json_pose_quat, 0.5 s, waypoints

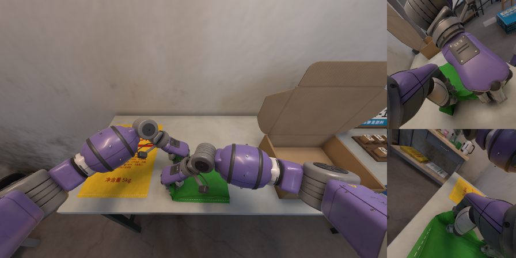R 346 79 837, 0 4 -100, 1 100 4, 1, tips 14 36 124, 25 51 126, 6 52 126, -10 40 66. L 437 55 864, 0 0 -100, 1 100 0, 0, tips 15 -35 125, 23 -49 125, 6 -50 125, -10 -43 56. Base. Head 0 46. Camera 134 0 1385, 70 0 -72, 0 -100 0
{"right": {"position": [0.346, 0.079, 0.837], "rotation": [0.001, 0.003, 1.000, 0.021], "gripper": 0.001, "thumb": [0.014, 0.036, 0.124], "index": [0.025, 0.051, 0.126], "middle": [0.006, 0.052, 0.126], "ring": [-0.010, 0.040, 0.066]}, "left": {"position": [0.437, 0.055, 0.864], "rotation": [0.001, 0.004, 1.000, 0.000], "gripper": 0.000, "thumb": [0.015, -0.035, 0.125], "index": [0.023, -0.049, 0.125], "middle": [0.006, -0.050, 0.125], "ring": [-0.010, -0.043, 0.056]}, "base": [0.000, 0.000, 0.000], "head": [-0.001, 0.801]}

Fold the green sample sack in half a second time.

{"right": {"position": [0.346, 0.018, 0.896], "rotation": [-0.001, 0.005, 1.000, 0.000], "gripper": 0.000, "thumb": [0.016, 0.055, 0.117], "index": [0.021, 0.041, 0.122], "middle": [0.005, 0.042, 0.121], "ring": [-0.010, 0.040, 0.061]}, "left": {"position": [0.440, 0.014, 0.896], "thumb": [0.017, -0.054, 0.118], "index": [0.021, -0.041, 0.122], "middle": [0.005, -0.040, 0.121], "ring": [-0.010, -0.044, 0.056]}, "head": [-0.009, 0.801]}
